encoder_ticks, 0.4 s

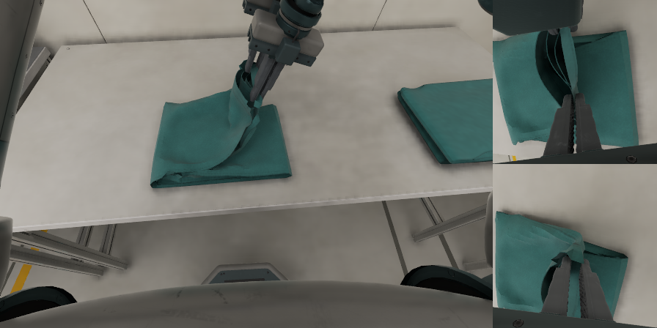R joints 106 25 -101 85 -61 74 53, 646 -47 144, -9 32 -94, 2 -95 -32, 13. L joints 117 -3 -108 91 112 -90 86, 537 -49 144, 7 32 -94, 2 -95 -32, 4. Torso joints 581. Base. Head -3 57. Camera 126 -4 492, 54 -3 -84, -5 -100 0
3253,2338,895,3015,1354,2894,2655,13,3377,2018,815,3083,3324,1019,3028,4,581,0,0,2048,2016,2699

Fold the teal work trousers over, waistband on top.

3177,2412,911,3047,1349,2816,2589,9,3334,1918,757,3000,3312,993,3022,4,582,0,0,2048,2014,2699
